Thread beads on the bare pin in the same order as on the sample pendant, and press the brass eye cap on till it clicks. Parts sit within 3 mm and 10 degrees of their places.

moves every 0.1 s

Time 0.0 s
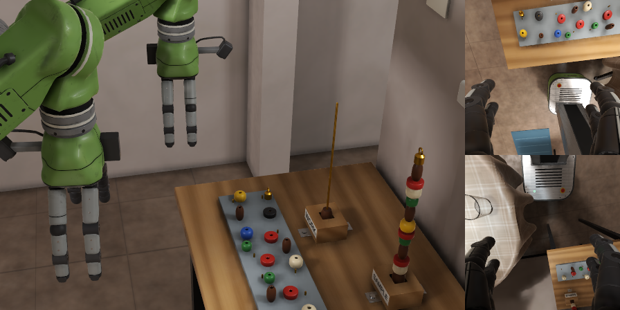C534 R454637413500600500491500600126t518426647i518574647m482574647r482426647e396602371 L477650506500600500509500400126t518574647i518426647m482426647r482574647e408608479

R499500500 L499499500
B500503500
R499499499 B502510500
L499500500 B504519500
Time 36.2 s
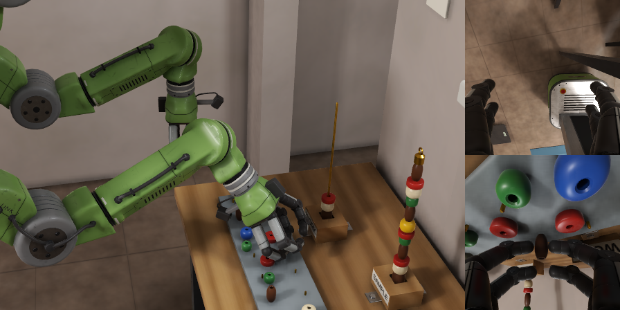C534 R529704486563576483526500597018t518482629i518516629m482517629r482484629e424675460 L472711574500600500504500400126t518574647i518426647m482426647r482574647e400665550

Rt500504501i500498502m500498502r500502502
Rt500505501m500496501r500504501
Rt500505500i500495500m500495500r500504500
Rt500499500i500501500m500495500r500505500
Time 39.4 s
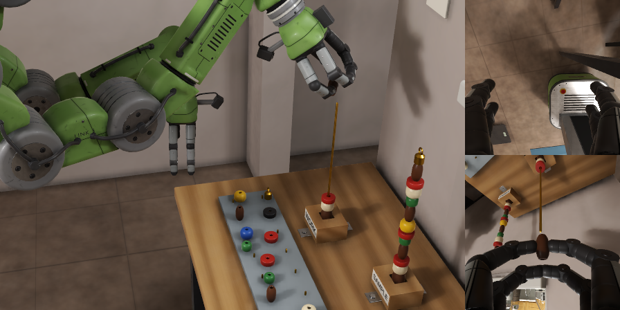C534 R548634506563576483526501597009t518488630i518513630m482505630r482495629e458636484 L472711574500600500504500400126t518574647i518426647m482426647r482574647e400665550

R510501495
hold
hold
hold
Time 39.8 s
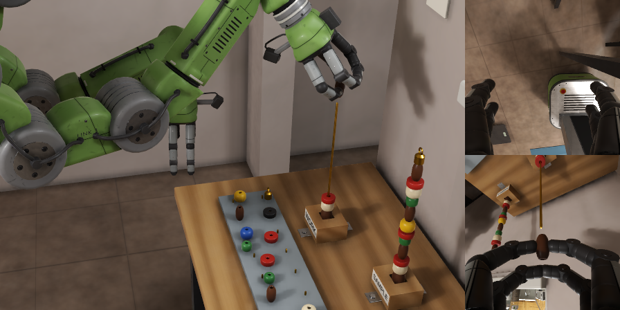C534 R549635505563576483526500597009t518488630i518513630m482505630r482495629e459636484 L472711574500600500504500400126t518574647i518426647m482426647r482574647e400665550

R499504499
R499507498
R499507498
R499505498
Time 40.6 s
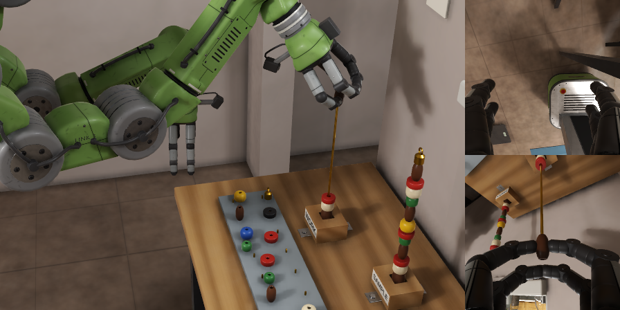C534 R549639504563576483526500597009t518488630i518513630m482505630r482495629e458639483 L472711574500600500504500400126t518574647i518426647m482426647r482574647e400665550

hold
hold
R499507499
R499516499e496508497
R499526499e492513495
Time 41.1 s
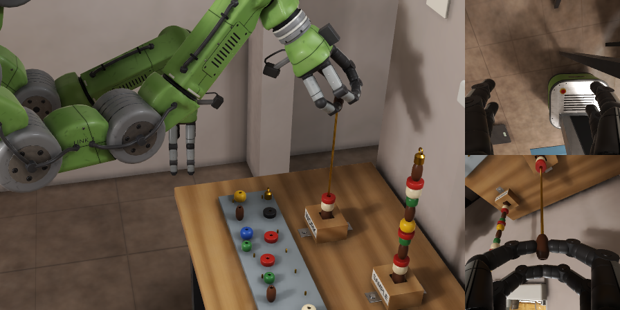C534 R549643504563576483526500597009t518488630i518513630m482505630r482495629e457641482 L472711574500600500504500400126t518574647i518426647m482426647r482574647e400665550

R499534499
R499538499
R499538499
R498539499
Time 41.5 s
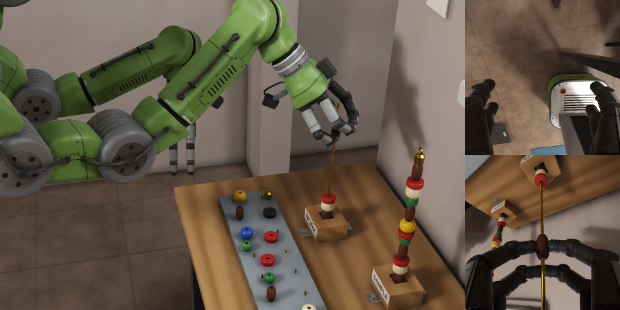C534 R549659504563576483526500597009t518488630i518513630m482505630r482495629e453650480 L472711574500600500504500400126t518574647i518426647m482426647r482574647e400665550

R498539500
R499539499
R499539499
R499536499
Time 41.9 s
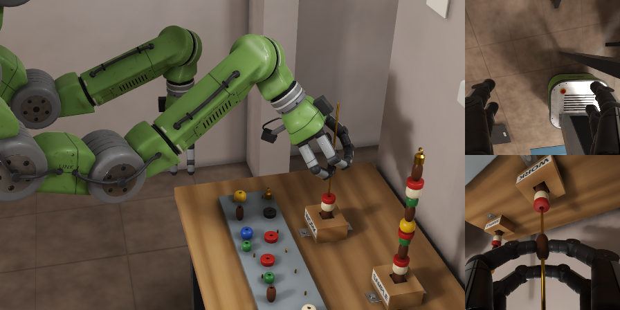C534 R549676504563576483526500597009t518488630i518513630m482505630r482495629e449658477 L472711574500600500504500400126t518574647i518426647m482426647r482574647e400665550

R499529500
R498520499
R498512499
R499505499
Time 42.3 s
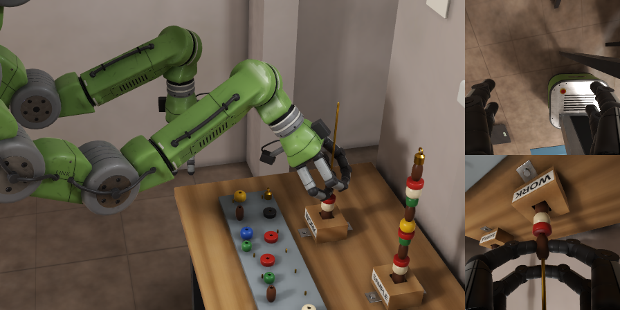C534 R549686504563576483526500597009t518488630i518513630m482505630r482495629e447661476 L472711574500600500504500400126t518574647i518426647m482426647r482574647e400665550

hold
hold
Rt500509494i500484491m500485490r500515490
Rt500503498i500494497m500494497r500506497
Rt500499500i500500501m500500501r500500501
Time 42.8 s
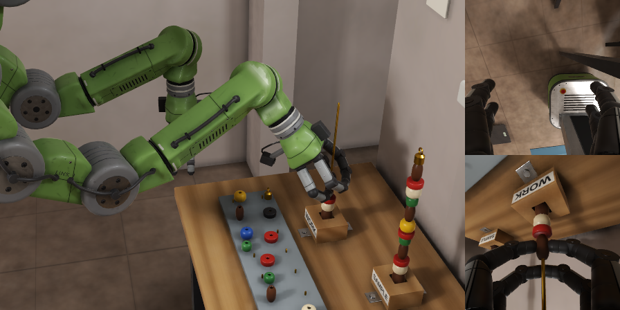C534 R549686504563576483526500597010t518487630i518513630m482505630r482495630e447661476 L472711574500600500504500400126t518574647i518426647m482426647r482574647e400665550

Rt500499500i500501500m500501500r500499500
Rt500499500i500502500m500501499r500499499
Rt500498500i500502500m500502499r500498499
Rt500495500i500505499m500507499r500493499
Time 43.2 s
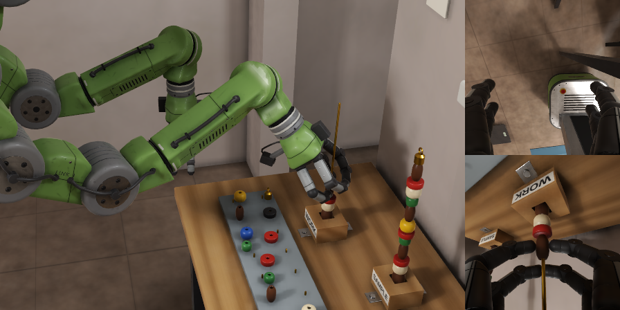C534 R549686504563576483526500597016t518484630i518516631m482508630r482492630e447661476 L472711574500600500504500400126t518574647i518426647m482426647r482574647e400665550

Rt500491501i500509500m500513500r500487500
Rt500494500i500507500m500512500r500488501
Rt500498500i500502500
hold
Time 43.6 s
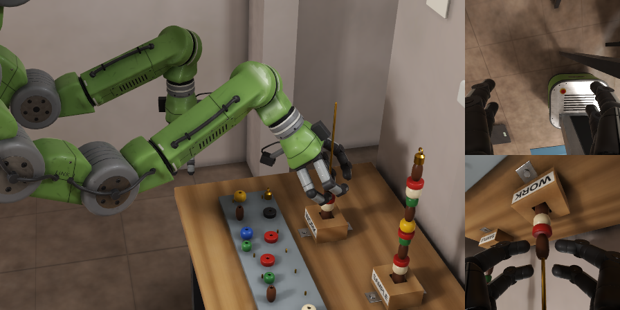C534 R549686504563576483526500597029t518478630i518523631m482520630r482480630e447661476 L472711574500600500504500400126t518574647i518426647m482426647r482574647e400665550

Ri500498500
hold
hold
hold
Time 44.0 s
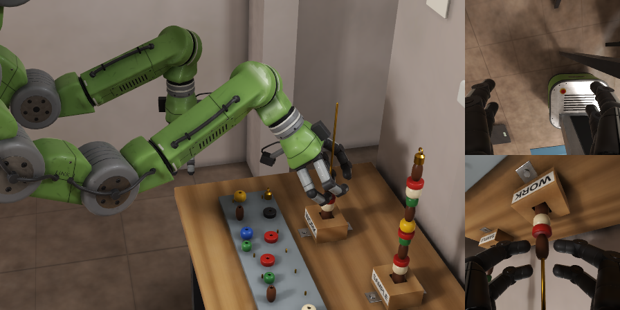C534 R549686504563576483526500597027t518478630i518521631m482521630r482479631e447661476 L472711574500600500504500400126t518574647i518426647m482426647r482574647e400665550

hold
R492499501
R483499504
R472500506500501500500
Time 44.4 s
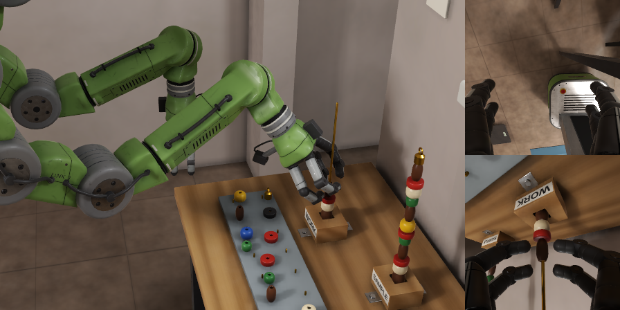C534 R544686506563576483526500597027t518478630i518521631m482521630r482479631e444663476 L472711574500600500504500400126t518574647i518426647m482426647r482574647e400665550

R462501505500503500500
R459504497500507500500
R461507487500512500500
R467510479499516500500
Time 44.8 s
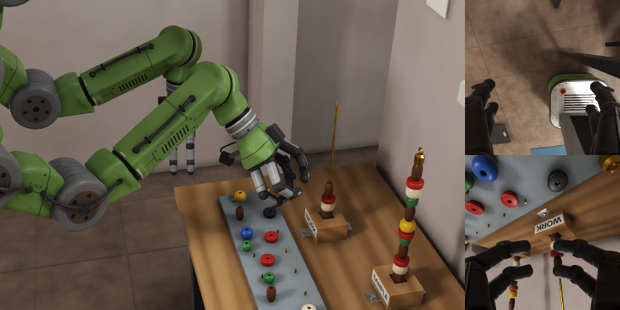C534 R527688503561575475538499593027t518478630i518521631m482521630r482479631e434667473 L472711574500600500504500400126t518574647i518426647m482426647r482574647e400665550

R473510475499517501500
R475511474500517501500
R475510474500517500500
R476509476500516500500
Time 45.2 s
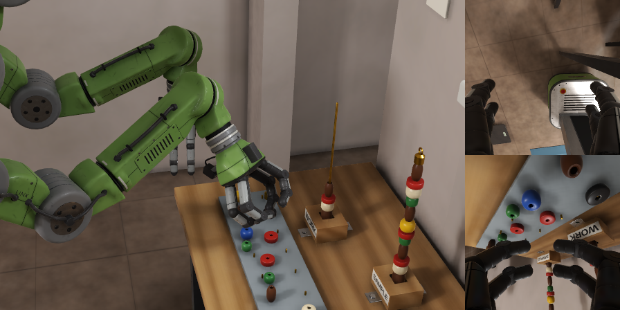C534 R516693491553575462559499581027t518478630i518521631m482521630r482479631e428670469 L472711574500600500504500400126t518574647i518426647m482426647r482574647e400665550

R479508478499515501500
R484507483499512501500
R489505488500508500500
R494502494500504500500
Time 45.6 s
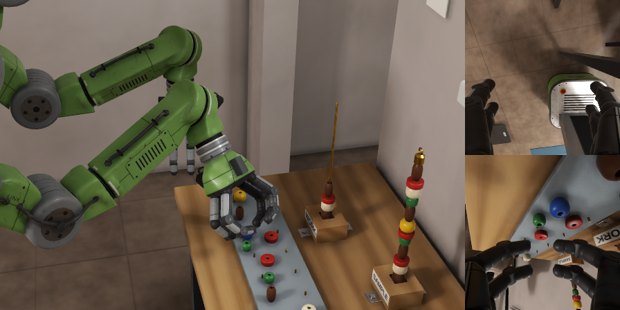C534 R510696485547576454570500571027t518478630i518521631m482521630r482479631e425671466 L472711574500600500504500400126t518574647i518426647m482426647r482574647e400665550

hold
hold
hold
R500504498
R500510498
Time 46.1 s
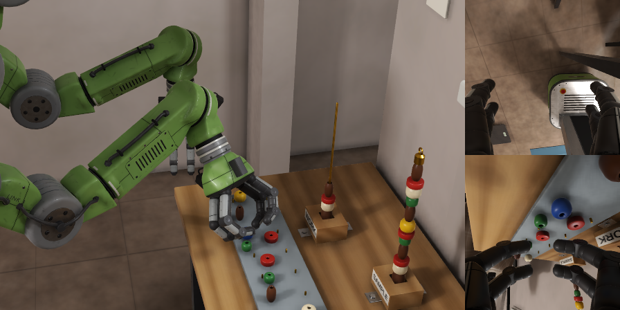C534 R510697485546576454571500571027t518478630i518521631m482521630r482479631e424671466 L472711574500600500504500400126t518574647i518426647m482426647r482574647e400665550

R499515498
R499517499
R499515499
R499510500
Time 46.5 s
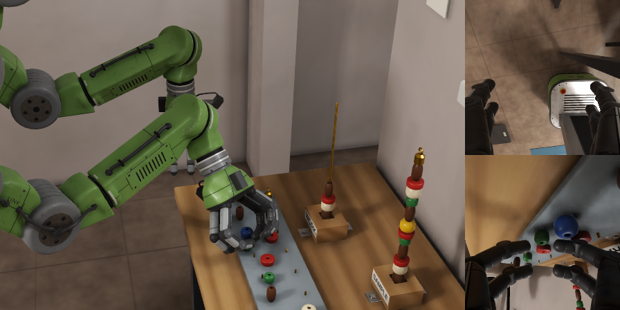C534 R510703484546576454571500571027t518478630i518521631m482521630r482479631e423673465 L472711574500600500504500400126t518574647i518426647m482426647r482574647e400665550

hold
R499501500
R499500499
hold
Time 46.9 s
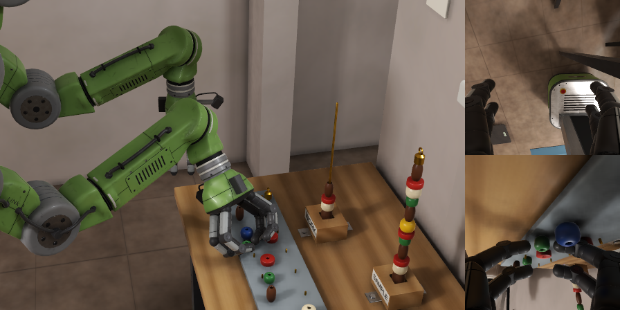C534 R510705484546576454571500571027t518478630i518521631m482521630r482479631e423673465 L472711574500600500504500400126t518574647i518426647m482426647r482574647e400665550

Rt500503500i500497500m500498500r500503500
Rt500505500i500495500m500496500r500505500
Ri500495500m500496500r500505500
Rt500503500i500495500m500496500r500505500
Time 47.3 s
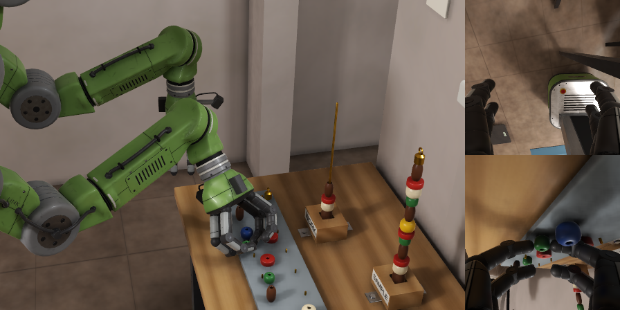C534 R510705484546576454571500571018t518483630i518517631m482517630r482484631e423673465 L472711574500600500504500400126t518574647i518426647m482426647r482574647e400665550

Rt500503500i500495500m500496500r500505500
Rt500498500i500499500m500496500r500505500
Ri500501500m500496501r500504500
Rm500496501
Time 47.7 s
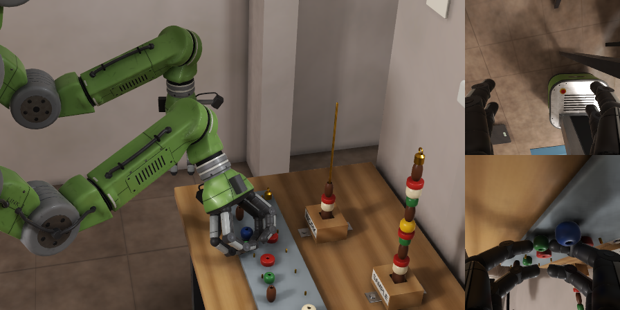C534 R510705484546576454571500571018t518481631i518516631m482513631r482489631e423673465 L472711574500600500504500400126t518574647i518426647m482426647r482574647e400665550

Rt500506498i500491496m500494497r500506496
Rt500512495i500483491m500487492r500513492
Rt500515492i500478487m500483488r500518488
Ri500480488m500487491r500514491
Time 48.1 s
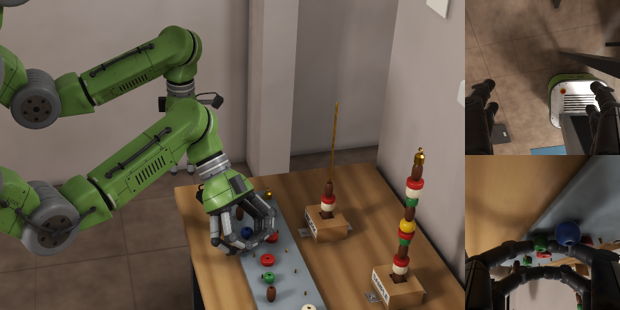C534 R510705484546576454571500571012t518485630i518513630m482507627r482495627e423673465 L472711574500600500504500400126t518574647i518426647m482426647r482574647e400665550

R499498500t500515492i500479488m500487492r500514492
R499492500
R500485500t500514493i500479488r500513492
R503474502500498500500t500512493i500480489m500488493r500512493
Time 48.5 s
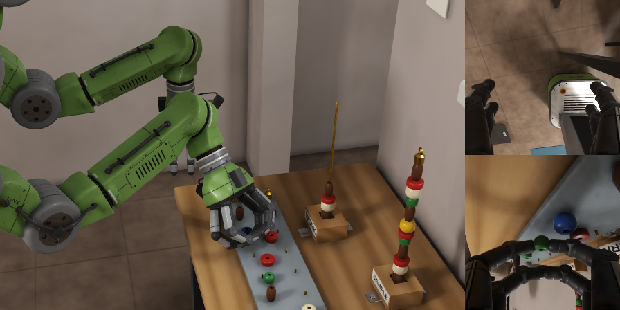C534 R510700485546576454570500571012t518485630i518514631m482507628r482496627e424673465 L472711574500600500504500400126t518574647i518426647m482426647r482574647e400665550

R507464505500496500500i500482490m500489494r500510494
R512458510500493500500t500510494i500483490m500491494r500509494
R516456514500491500500i500484491m500492495r500508495
R518455515500490500500t500509495i500485492r500507496
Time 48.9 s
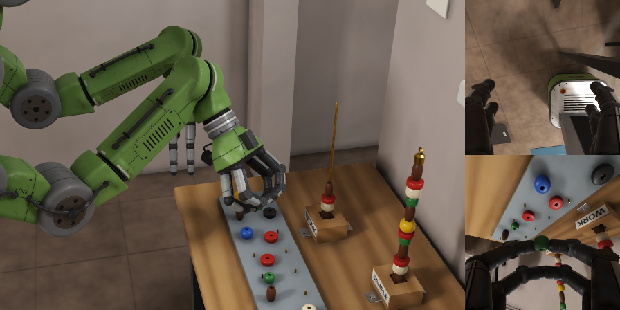C534 R516682490551576460562500579012t518485630i518514631m482507628r482496628e429667470 L472711574500600500504500400126t518574647i518426647m482426647r482574647e400665550

R519455515500490500500m500493496
R518455515500490500500r500506496
R517455515500489499500i500486492
R517455515500489499500t500509495
